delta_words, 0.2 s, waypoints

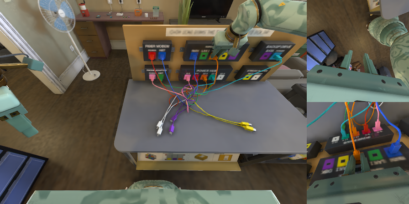R 308 266 512, 1 89 46, -100 1 1, 16. L -317 246 118, -12 98 -17, 81 0 -58, 34. Base. Head 0 51. Camera 479, 0 78 63, 100 0 0

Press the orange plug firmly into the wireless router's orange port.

R down 2 tipaway 0 open 18 L left 1 B500500500 E505499
